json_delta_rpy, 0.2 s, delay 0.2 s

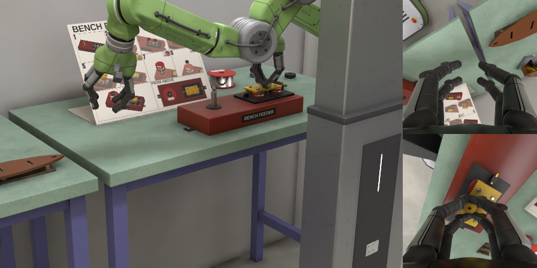R 309 -92 97, 0 0 -100, 87 50 0, 0, tips 19 -6 147, 18 2 144, -18 6 147, -18 -2 144. L 243 480 157, 41 4 -91, 42 88 22, 30, tips 18 23 146, 18 -23 146, -18 -23 147, -18 23 147. Base. Camera -1003 1163 569, 75 -58 -33, -61 -79 0

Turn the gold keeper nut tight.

{"right": {"position": {"x": 0.5, "y": -0.1, "z": 0.0}, "rotation": {"roll": 0.0, "pitch": -0.2, "yaw": -16.8}, "thumb": {"thumb_x": -0.3, "thumb_y": -1.1, "thumb_z": 0.3}, "middle": {"middle_x": 0.0, "middle_y": 0.9, "middle_z": 0.4}}}
